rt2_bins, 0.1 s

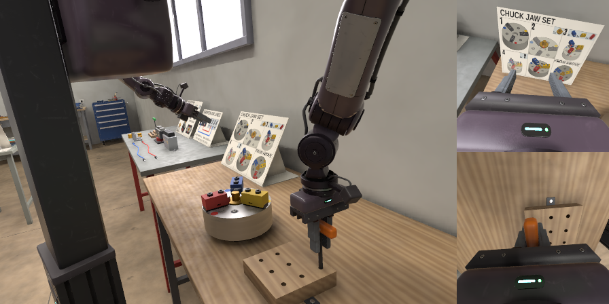R 268 -345 877, 0 0 -100, -95 30 0, 18. L 540 373 1060, 81 -14 -57, -18 -98 0, 70. Base. Camera -198 -628 1232, 63 73 -26, 74 -67 -10

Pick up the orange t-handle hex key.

0 129 128 131 128 128 128 255 128 128 128 128 128 128 93 128 128 128
